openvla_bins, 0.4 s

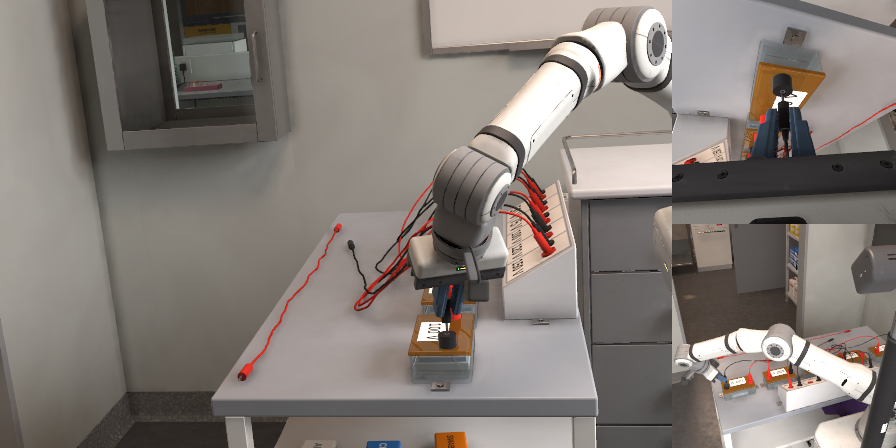R 143 104 1198, -3 65 76, -98 13 -14, 11. Camera 516, -9 -97 -25

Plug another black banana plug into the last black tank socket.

129 139 131 128 128 128 1
